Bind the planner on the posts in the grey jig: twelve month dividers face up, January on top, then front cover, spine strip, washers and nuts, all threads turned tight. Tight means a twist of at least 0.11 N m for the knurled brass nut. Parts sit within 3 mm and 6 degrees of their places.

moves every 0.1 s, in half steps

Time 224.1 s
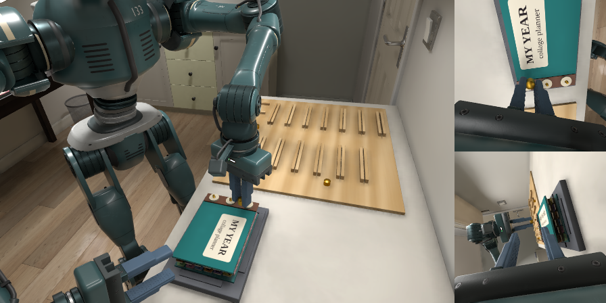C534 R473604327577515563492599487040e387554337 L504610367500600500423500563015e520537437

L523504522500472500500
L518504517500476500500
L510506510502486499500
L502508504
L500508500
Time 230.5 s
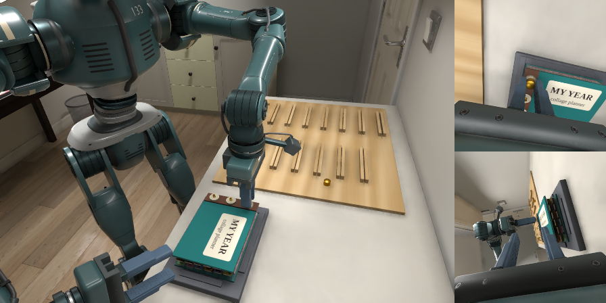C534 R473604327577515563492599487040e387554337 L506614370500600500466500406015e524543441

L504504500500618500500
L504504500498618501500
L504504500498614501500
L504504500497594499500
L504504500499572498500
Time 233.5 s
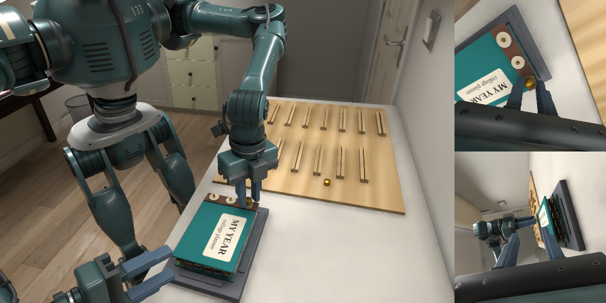C534 R473604327576515563492599487040e388554337 L507614370500600500583500556022e524541441

L500500500500384500500
Re500498500 L500500500501386502500e498490496
L500500500501384502500
L500500500500386500500
L500500500500386500500
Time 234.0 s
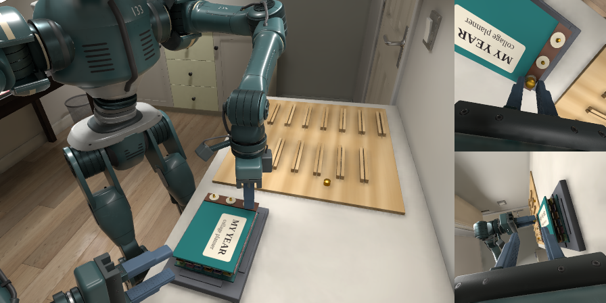C534 R473604327577515563492599487040e388554337 L507614370500600500494500600022e524539441

L500500500501384502500
L500500500501388502500
L500500500500406500500
L500500500500432500478
L498500501500476500500
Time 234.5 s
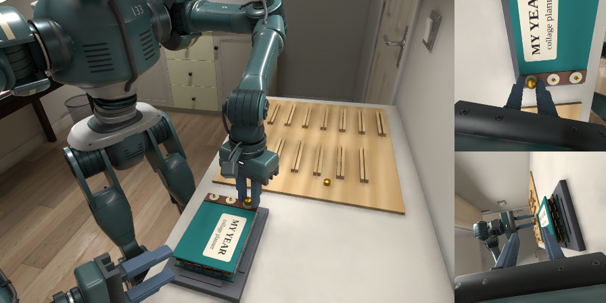C534 R473604327577515563492599487040e388554337 L507614370500600500419500558020e523538440

L500500500500522500500
L501500497500568500500
L502500499500598500500
L502500499500614500500
L502502499499616498500
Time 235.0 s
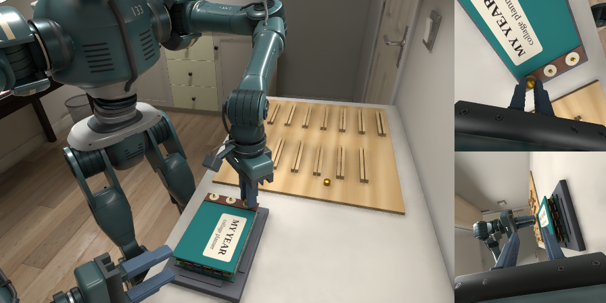C534 R473604327577515563492599487040e388554337 L507614370500600500466500594015e524539441

L500502500499616498500
L500502500499616498500
L501502502500614500500
L501502502499616498500
L501502502499616498500
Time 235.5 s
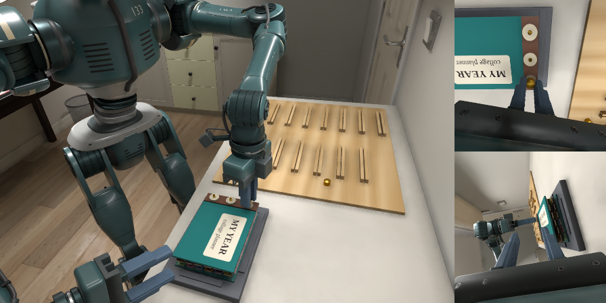C534 R473604327577515563492599487040e388554337 L507614370500600500564500577015e524541441

L501502502499616498500e501500497
L503502501499616498500
L503502501499618498500
L503502501499616498500
L503502501499614498500
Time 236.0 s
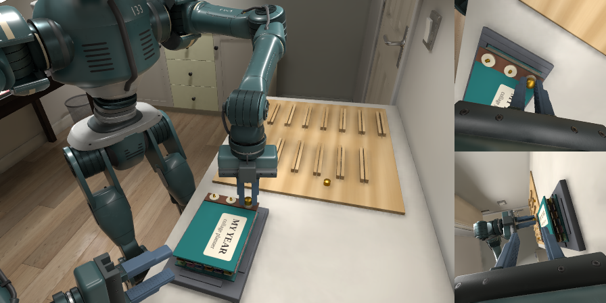C534 R473604327577515563492599487040e388554337 L507614370499600500598501483015e524542441

L503504501499614498500
L504504500499616498500
L504504500499614498500
L504504500499614498500
L506504499497616499500
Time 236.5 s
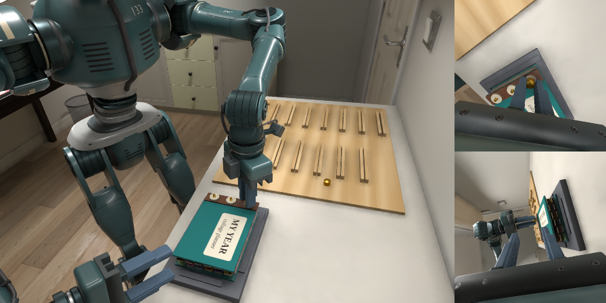C534 R473604327577515563492599487040e388554337 L506614370500600501536501407015e524543441

L506504499497616499500
L506504499497614499500
L505504497497616499500
L505504497497616499500
L505504497497614499500e501494502
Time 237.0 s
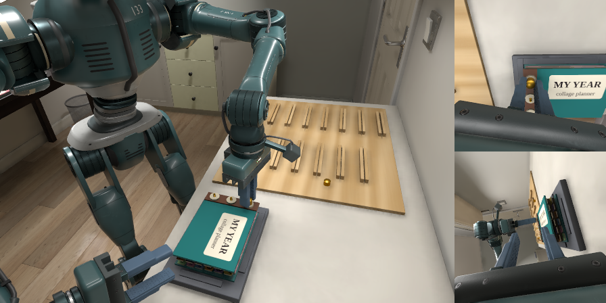C534 R473604327577515563492599487040e388554337 L506614370499600501437500423015e524544441

L505504497496614497500
L504504498496612497500
L503504496497594499500
L503504496498572501500
L503504496497540499500
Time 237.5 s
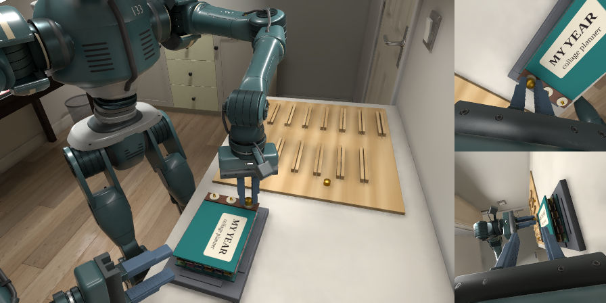C534 R473604327577515563492599487040e388554337 L507614370500600501400500500015e524544441

L503504496499514498500
hold
hold
L503504496498484501510
L503504496498462501507
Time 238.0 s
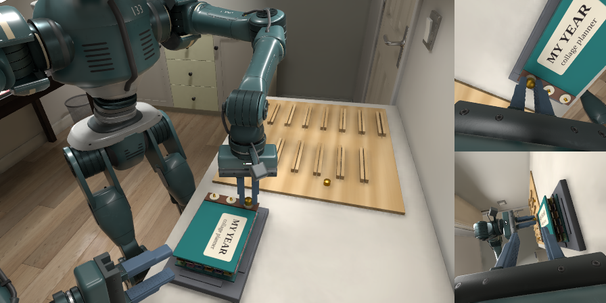C534 R473604327577515563492599487040e388554337 L507614370500600501400500506015e524544441

L501502497500428500500
L499498498500402500500
L500498500500388500500
L500500500500386500500
L500500500500386500500
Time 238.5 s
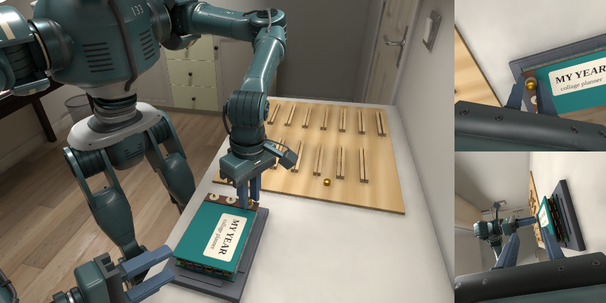C534 R473604327577515563492599487040e388554337 L507615370500600500431500427022e524544441

L500498500500384500500
L500498500501384502500
L500500500501384502500
L500500500501384502500e499490498
L498500501500386500500
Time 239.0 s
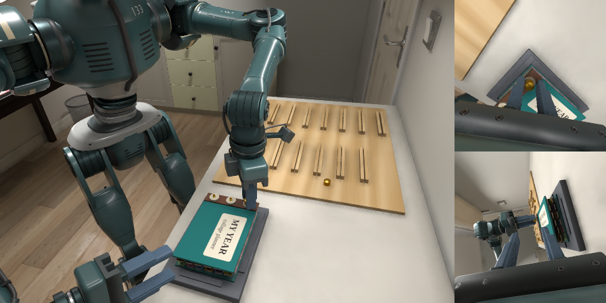C534 R473604327577515563492599487040e388554337 L507615370500600500529500404022e524543441

L500498500500386500500
L500500500500386500500
L500500500500386500500
L500500500501384502500
L500500500501384502500
